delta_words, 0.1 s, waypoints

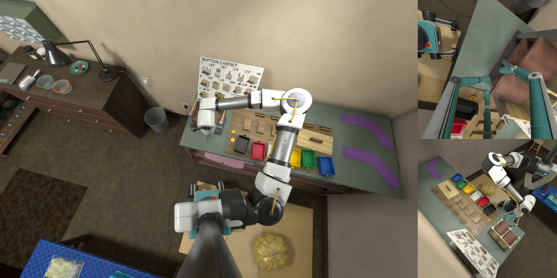R 6 914 386, 7 98 20, 30 -21 93, 42, tips 0 1 197, 35 20 200, -35 20 200. Base. Camera 1031, 0 94 35, 100 0 0

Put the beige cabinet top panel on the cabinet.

R right 2 away 8 tipaway 1 open 1t500500500i500500500m500501500 B500500500
